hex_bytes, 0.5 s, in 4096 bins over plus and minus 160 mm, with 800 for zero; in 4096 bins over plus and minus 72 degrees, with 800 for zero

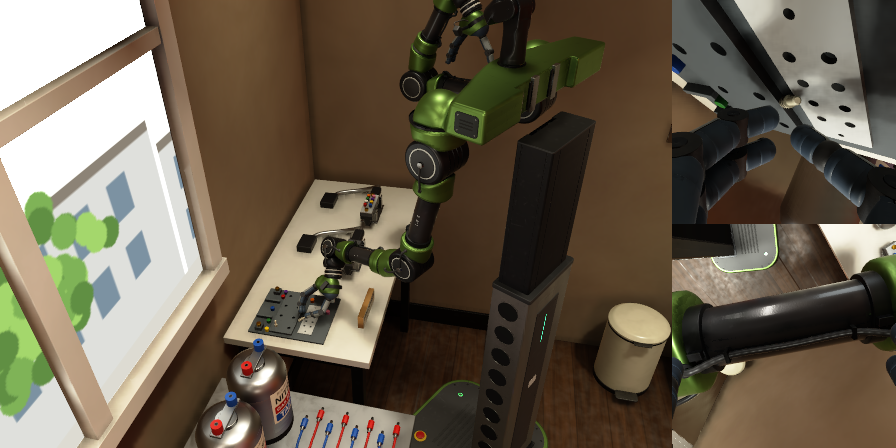R 372 635 1704, 0 100 0, -71 0 71, 126, tips 0 -75 146, 12 74 147, -12 74 147. L -172 1364 1431, -69 65 -33, 65 36 -67, 8, tips 0 13 146, 12 -12 146, -12 -12 146. Base. Camera 2261, -3 58 82, 100 5 0

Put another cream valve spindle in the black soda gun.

80080080080080080000080080080080080080080080080083E81D8307EB7FA7F6EFD800800800800800800800800800800800800
